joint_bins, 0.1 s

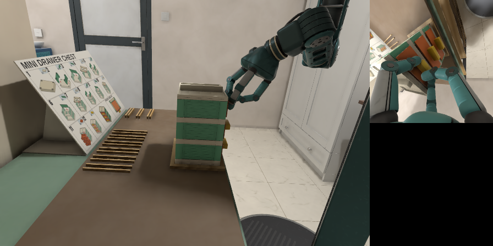R joints -93 -14 125 -58 -105 -75, 205 255 179, 32 32 -89, -90 40 -18, 36, tips 0 -34 152, -12 -7 130, -27 16 155. Torso joints 787. Base. Camera -42 783 345, 57 -73 -38, -77 -63 5

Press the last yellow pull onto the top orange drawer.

128 128 128 128 128 128 94 128 125 128 128 128 128 127 129 128 128 128 128 128
